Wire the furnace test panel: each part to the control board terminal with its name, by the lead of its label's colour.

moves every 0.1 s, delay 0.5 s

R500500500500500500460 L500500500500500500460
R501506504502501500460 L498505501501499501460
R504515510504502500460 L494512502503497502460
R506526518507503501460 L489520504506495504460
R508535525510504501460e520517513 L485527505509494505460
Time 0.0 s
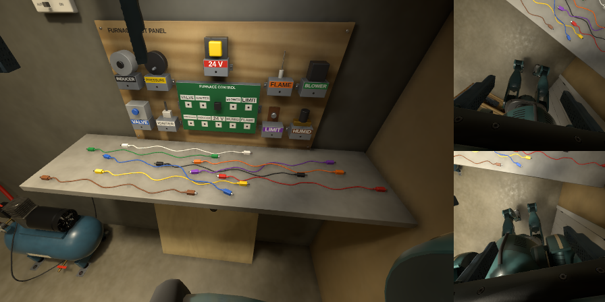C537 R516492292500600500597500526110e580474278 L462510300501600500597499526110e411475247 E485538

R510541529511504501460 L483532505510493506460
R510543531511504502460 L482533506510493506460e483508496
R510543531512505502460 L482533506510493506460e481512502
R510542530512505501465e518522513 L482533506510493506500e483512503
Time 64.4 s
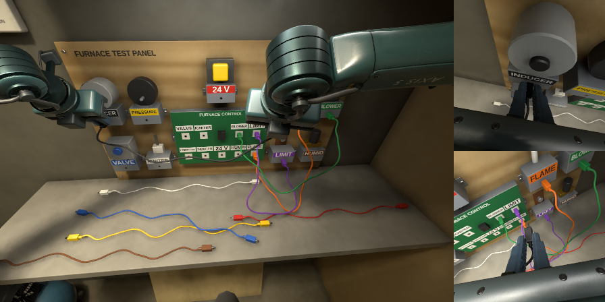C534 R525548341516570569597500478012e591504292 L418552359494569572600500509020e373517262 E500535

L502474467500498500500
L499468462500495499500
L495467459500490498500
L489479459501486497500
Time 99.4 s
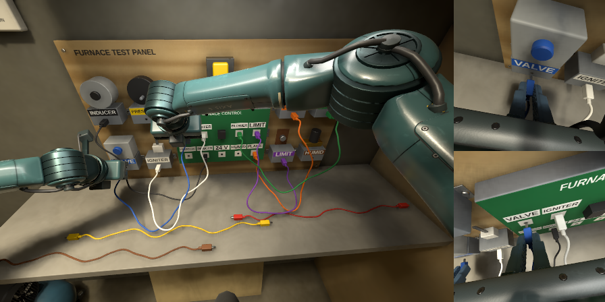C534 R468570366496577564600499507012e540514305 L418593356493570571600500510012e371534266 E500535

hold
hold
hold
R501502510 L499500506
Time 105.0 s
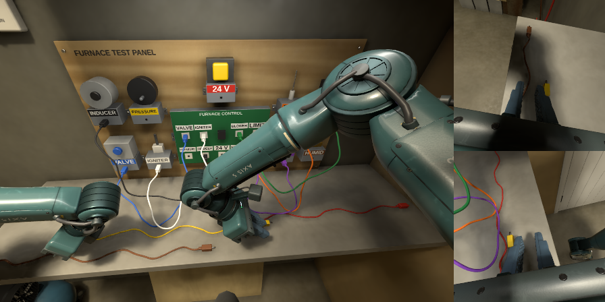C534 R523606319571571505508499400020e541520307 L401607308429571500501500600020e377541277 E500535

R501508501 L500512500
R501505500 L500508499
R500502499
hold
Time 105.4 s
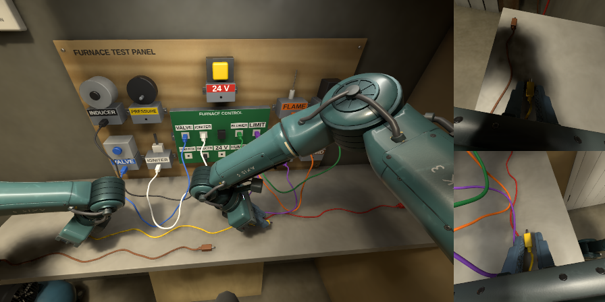C534 R525611327571571507511499401020e544526309 L398612316430571501502501600020e379541280 E500535

R500500500500500500480 L500503500500501499480
hold
hold
hold
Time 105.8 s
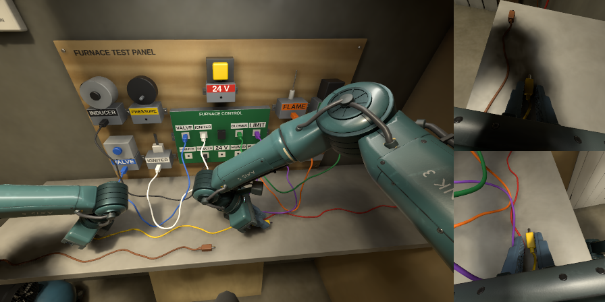C534 R526614328571571507511500401020e544528310 L397616317429571501502500600020e380543281 E500535

hold
hold
R499491500 L500491499
R499481499 L500479498
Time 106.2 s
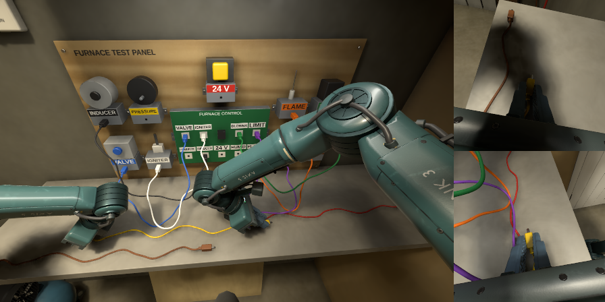C534 R526614328570571508511500401012e544528310 L398616317429571502502499600012e380543281 E500535

R500471496 L500466496
R501466493 L500460493
R501465486500500500500 L501460486
R498469480500498500500 L502463480e492483485
R489478484500493500500 L502462485499504501500e495478487
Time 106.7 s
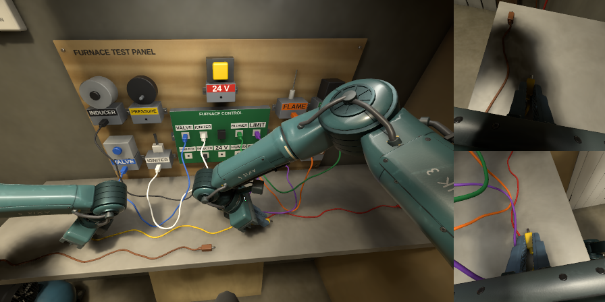C534 R526610328570571507511500401012e545525309 L398612316430571502503500600012e379541279 E500535

R480487493500488500500 L502461494499508501500e497478488
R476494499500484500500 L502466499500509500500e497483488
R477497501500482500500 L502471501500509500500e498484489
R479497501500482500500 L502474502500509500500e499486490
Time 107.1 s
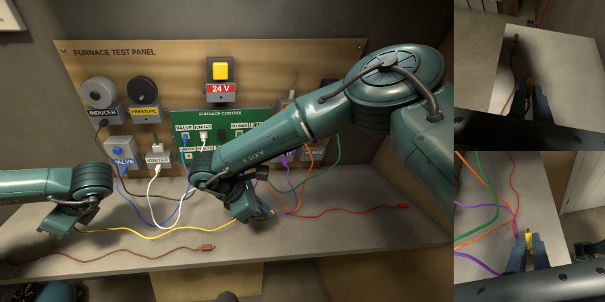C534 R526595322570571509512500401012e549514306 L398594311430572503503499600012e375534272 E500535

R479497501500482501500 L503476503500510500500e498490490
R479497501500482501500 L503477503500510500500e499493491
R478497501501482501500 L504478503500509500500e497494491
R478497501501482500500 L504478503500509500500e498496492
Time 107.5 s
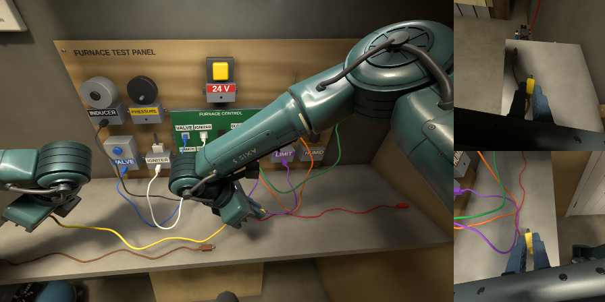C534 R516592320567571524534499406012e543511304 L399579309431571512516500599012e373526267 E500535

R478497500500481500500 L504478504500510500500e499495492
R477497500500481501500 L505479504500510500500
R477497500500482501500 L505480504500510500500
R476497501500482500500 L506480504500510500500
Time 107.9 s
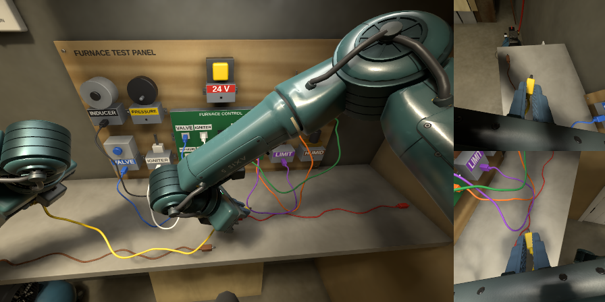C534 R507590320557571541558500419012e538509302 L401569310433571522531499595012e372522262 E500535

R475498501501482500500 L506480504500510500500
R475498501501482501500 L507479505500510501500
R474497501500482501500 L508479506500511500500
R473497502500481500500 L509479506500511500500
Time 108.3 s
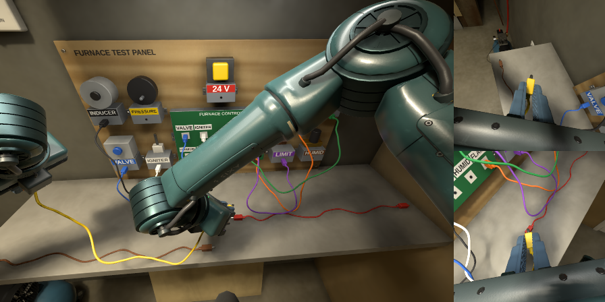C534 R497589321543571555579500438012e535508301 L403560312437571532545500589012e371520259 E500535

R472497503500481500500 L509479506501511500500
R472497504500482501500 L511479507501512500500
R471497506500482501500 L513478508500513500500
R470497509501482501500 L515477510500514500500
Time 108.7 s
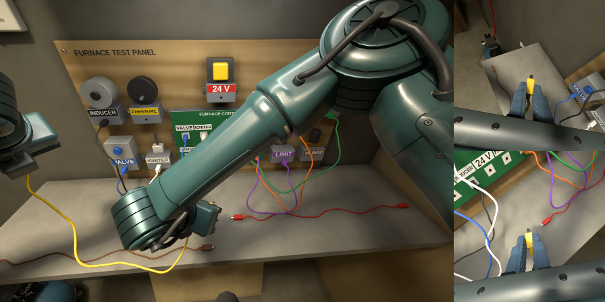C534 R486588321527571565593500462012e532506299 L406550314443571542559500581012e371519257 E500535

R470498513501484501500 L517476512500515500500e504489499
R474499519500489500500 L521477515500517500500
R480500525500494500500 L525481518500518500500
R487501532e502517509 L527494521501518500500
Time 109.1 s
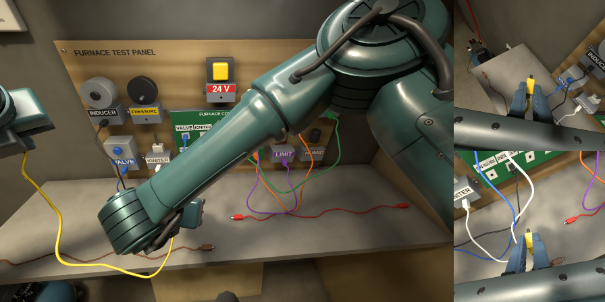C534 R473587323507571570599500490012e531506299 L411541317452571552573500569012e371516256 E500535

R492502538e505521511 L526509522501518500500
R496503542e504518509 L520525520500518500500
R497503543 L513537516500518500500
R498503541 L507541512500516499500
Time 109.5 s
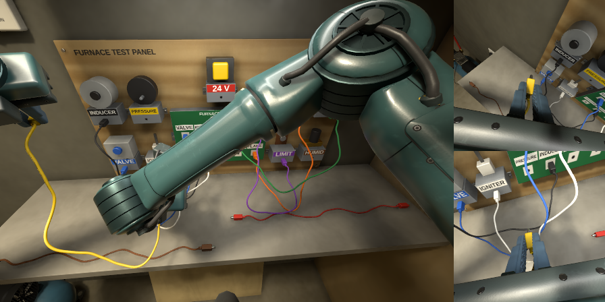C534 R462586331495571570600500507012e530509299 L420531323466571562588500548012e374511257 E500535

R500502536 L504539509500513499500
R508501526 L502527505500508500500
R517500516 L501515502500504500500
R521500507 L501506500
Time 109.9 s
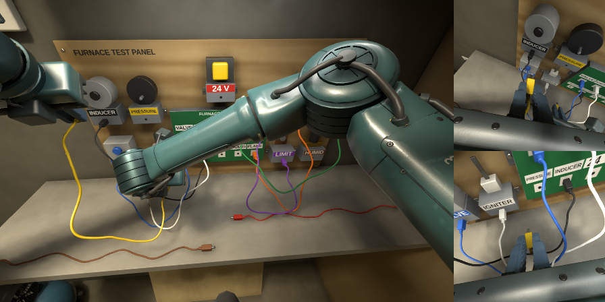C534 R459587349495571570600500507012e531517303 L429540332484570569597500523012e373516259 E500535

R519500503 L500502500
R512500500
hold
hold
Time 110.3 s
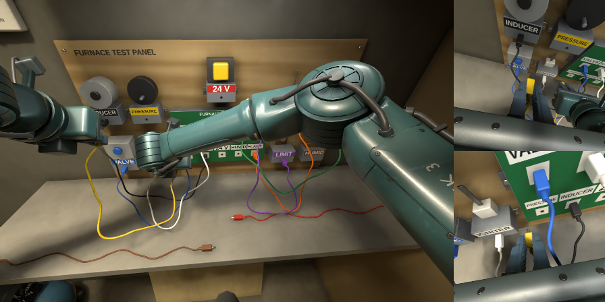C534 R463588361494571570600500508012e534520305 L430553335494570571600499510012e370523257 E500535

hold
hold
hold
hold
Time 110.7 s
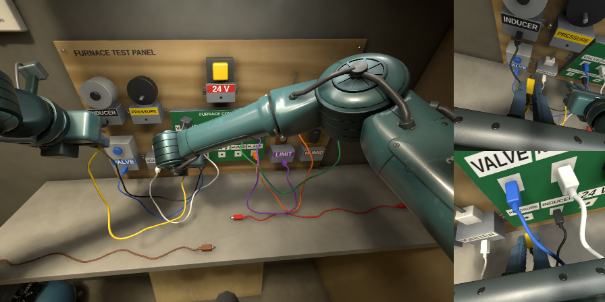C534 R468588361494571570600501508012e538519306 L430553335494570571600499509012e370524257 E500535

hold
hold
hold
hold
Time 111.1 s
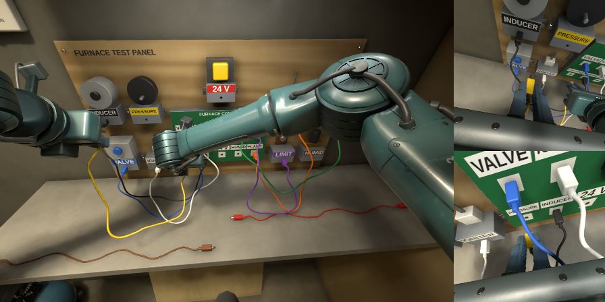C534 R468588361494571570600500508012e538519306 L430553335494570571600499510012e370524257 E500535

R500499506
R500498512501500499500
R500499513
R500501510
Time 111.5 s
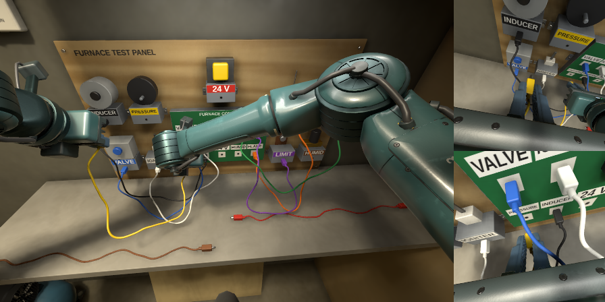C534 R468588361494571570600500508012e538519306 L430553335494570571600499510012e370524257 E500535

R500501510
R499500511
R500500512500501500500
R500500514
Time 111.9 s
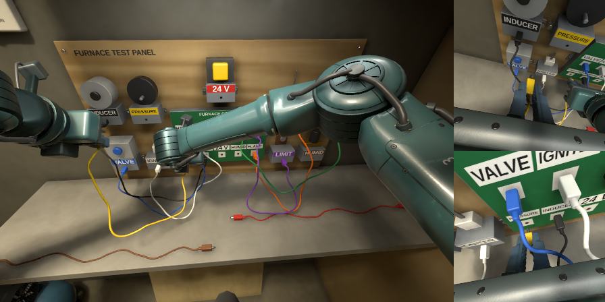C534 R468587365495571571600499507012e538520306 L430553335494570571600499510012e370524257 E500535

R500500514
hold
hold
hold
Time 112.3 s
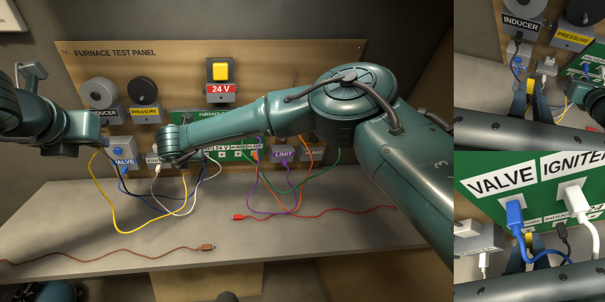C534 R467588368495571570600500507012e537522307 L430553335494570571600499510012e369524258 E500535

R501500509
hold
R501500507
R501500502
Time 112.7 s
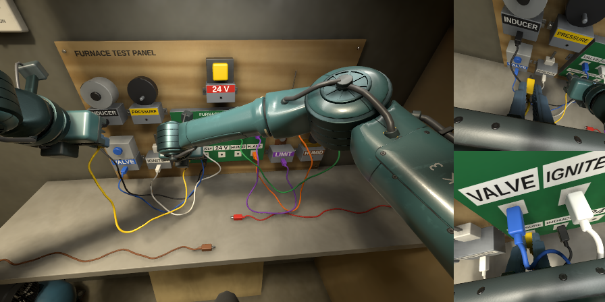C534 R467588370495572569600500507012e536523307 L430553335494570571600499510012e369524258 E500535

R501500499
R501500498
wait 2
R500500500500500500500
hold
